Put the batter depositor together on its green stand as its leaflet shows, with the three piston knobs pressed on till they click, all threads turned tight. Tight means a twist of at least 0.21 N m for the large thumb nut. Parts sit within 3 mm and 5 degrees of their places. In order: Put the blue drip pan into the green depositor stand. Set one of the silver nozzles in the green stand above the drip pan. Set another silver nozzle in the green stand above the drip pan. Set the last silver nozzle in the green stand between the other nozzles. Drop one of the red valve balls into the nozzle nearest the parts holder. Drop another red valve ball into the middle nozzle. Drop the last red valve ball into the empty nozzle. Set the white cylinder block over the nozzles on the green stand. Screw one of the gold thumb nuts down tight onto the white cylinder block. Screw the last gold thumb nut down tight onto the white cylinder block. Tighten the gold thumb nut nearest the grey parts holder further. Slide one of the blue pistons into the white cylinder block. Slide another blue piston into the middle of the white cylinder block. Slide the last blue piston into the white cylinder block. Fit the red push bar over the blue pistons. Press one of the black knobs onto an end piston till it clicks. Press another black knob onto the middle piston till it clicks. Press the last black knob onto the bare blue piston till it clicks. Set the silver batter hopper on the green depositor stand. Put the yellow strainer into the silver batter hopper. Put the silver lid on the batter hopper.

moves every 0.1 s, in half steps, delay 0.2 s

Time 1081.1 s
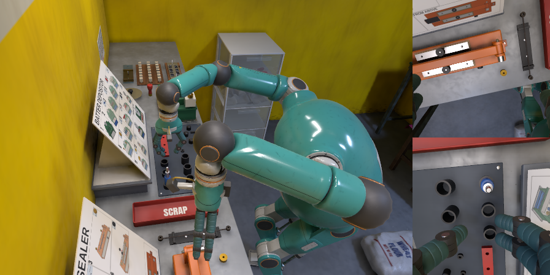C538 R477674447501600501402501481030t500476646i512523647m488523647e519626508 L507635352500600500507500600126t500575645i512426647m488426647e577599341

R498532477
R499520490
hold
R500500500
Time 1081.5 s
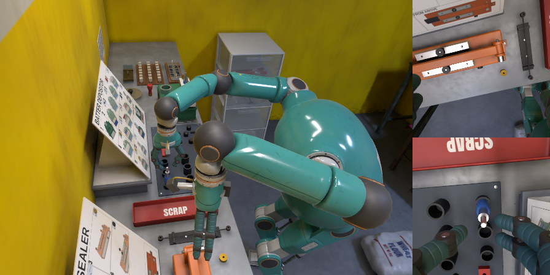C538 R477680441500600501402501481030t500476646i512523647m488523647e519630502 L507635352500600500507500600126t500575645i512426647m488426647e577599341

hold
R500502500499502501500
R500516500
R499532501
R499542501
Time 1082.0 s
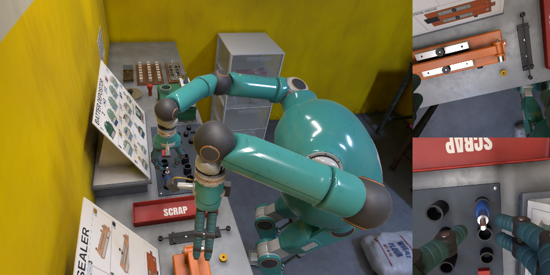C538 R477681441500600500402500482030t500476646i512523647m488523647e519631503 L507635352500600500507500600126t500575645i512426647m488426647e577599341

R499540499e498514504
R500536500
R500528500
R500524500
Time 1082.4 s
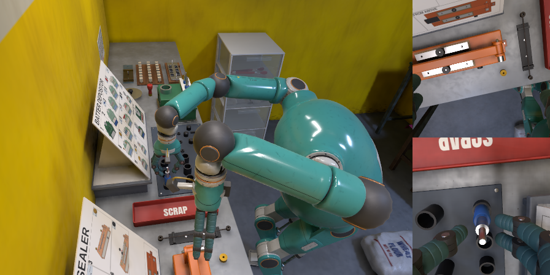C538 R477689441500600500402500482030t500476646i512523647m488523647e518634504 L507635352500600500507500600126t500575645i512426647m488426647e577599341

R500518500
hold
R500502500
hold
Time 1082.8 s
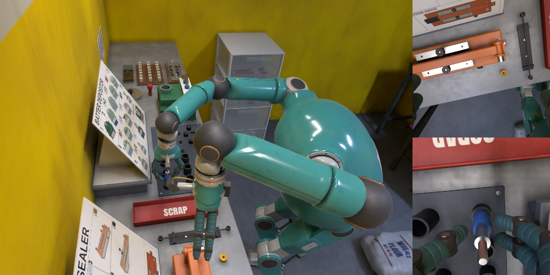C538 R477694441500600500402500482030t500476646i512523647m488523647e517636504 L507636352500600500507500600126t500575645i512426647m488426647e577599341

hold
Rt500506500i500494500m500494500
hold
Ri500494500m500494500
Rt500506500i500494500m500494500
Rt500503500i500494500m500494500
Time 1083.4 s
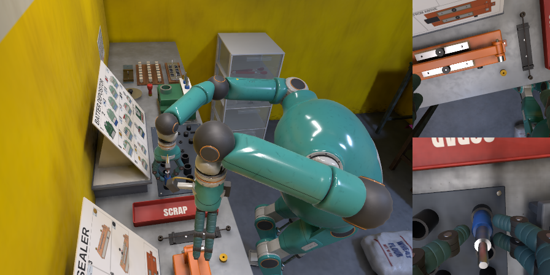C538 R477694441500600500402500482021t500481646i512518647m488518647e517636504 L507635352500600500507500600126t500575645i512426647m488426647e577599341

Rt500500499i500499499m500497499
Rt500505498i500496498m500496498
Rt500510496i500494497m500494497
Rt500514495i500491497m500492497
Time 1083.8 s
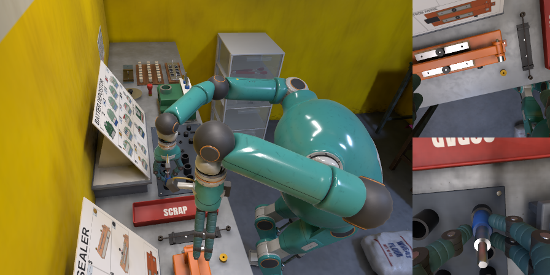C538 R477694441500600500402500482018t500481646i512516647m488515647e517636504 L507635352500600500507500600126t500575645i512426647m488426647e577599341

hold
hold
Rt500511496
hold
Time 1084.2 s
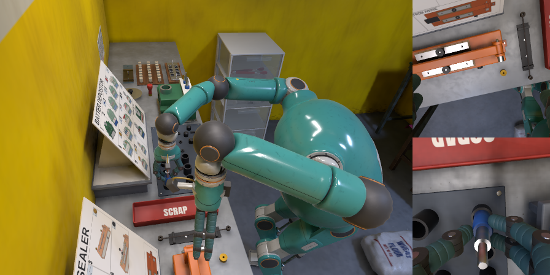C538 R477694441500600500402500482015t500483646i512515647m488515647e517636504 L507635352500600500507500600126t500575645i512426647m488426647e577599341

hold
R500484500
R500466500
R500450506
R502444514
R504438540
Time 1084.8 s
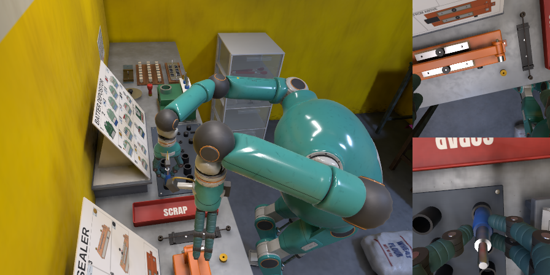C538 R477688441500600500402500482015t500483646i512515647m488515647e518633504 L507635352500600500507500600126t500575645i512426647m488426647e577599341

R507438570e500460574
R510442597e503462598
R512450611e507470605
R514458615e515478608
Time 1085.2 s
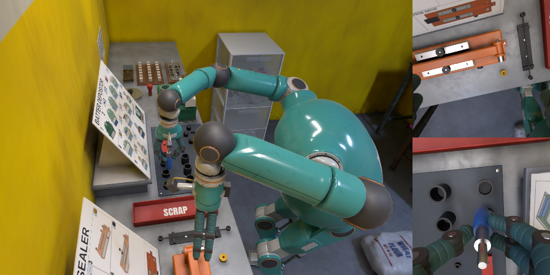C538 R478675455499600500402499482015t500483646i512515647m488515647e518626519 L507636352500600500507500600126t500575645i512426647m488426647e577599341

R514462618501498499500
R513466621
R514466618
R515470620500498497500e540490591
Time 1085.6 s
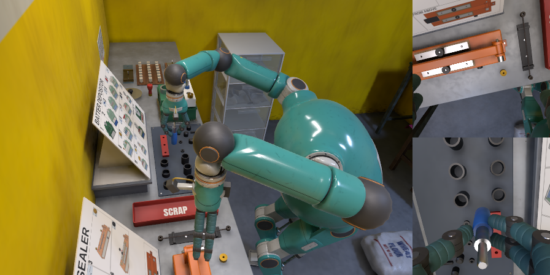C538 R480666481499600500402499481015t500483646i512515647m488515647e522622542 L507635352500600500507500600126t500575645i512426647m488426647e577599341

R513472621e546488585
R513474621
R513478621
R512478622500498500500
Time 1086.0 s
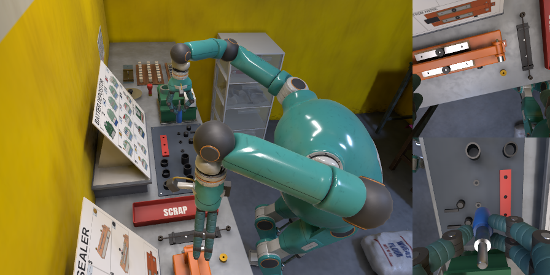C538 R483660507500600500402500480015t500483646i512515647m488515647e532620561 L507635352500600500507500600126t500575645i512426647m488426647e577599341

R513480624
R515482622e557496556
R513486621501500499500
R512490611
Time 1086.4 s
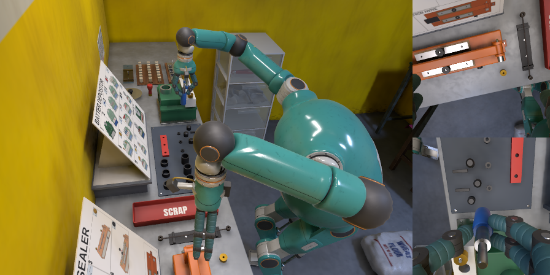C538 R486656534499600499402499479015t500483646i512515647m488515647e544621576 L507635352500600500507500600126t500575645i512426647m488426647e577599341

R511498601
R509504581
R507510564
R504518543501498499500
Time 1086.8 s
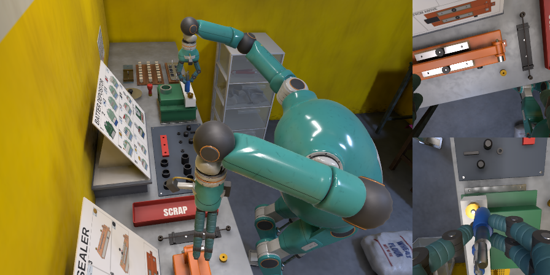C538 R488655556500600500402500479015t500483646i512515647m488515647e553622584 L507635352500600500507500600126t500575645i512426647m488426647e577599341

R503524527
R502516511
R501506504501500501500
R500500500
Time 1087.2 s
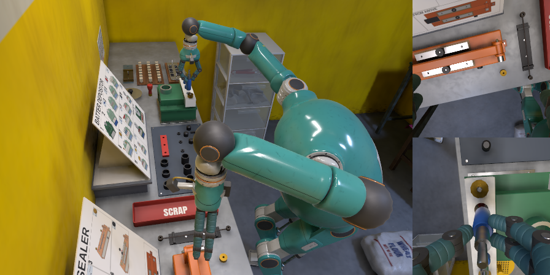C538 R489659563500600500402500478015t500483646i512515647m488515647e556624586 L507635352500600500507500600126t500575645i512426647m488426647e577599341

hold
hold
R500504497500500497500
R499508496
R500510497
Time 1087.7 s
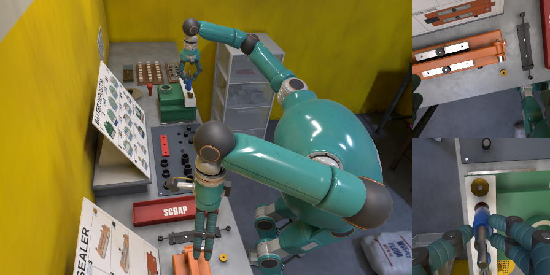C538 R489659563500600500402500478015t500483646i512515647m488515647e556624586 L507635352500600500507500600126t500575645i512426647m488426647e577599341

R500510500
R500510500
R500510500
R500510500
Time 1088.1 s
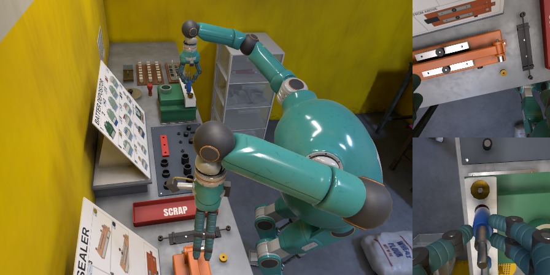C538 R489661562501600500402501478015t500483646i512515647m488515647e556624586 L507635352500600500507500600126t500575645i512426647m488426647e577599341

R501510501
R501510501
R500510500
R499510499
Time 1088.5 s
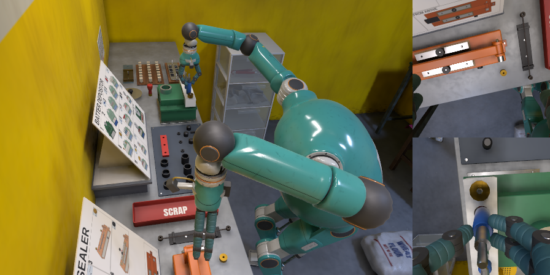C538 R489664562501600500402501478015t500483646i512515647m488515647e556625587 L507635352500600500507500600126t500575645i512426647m488426647e577599341

R500510500
R500510500e503494500
R500510500
R500510500
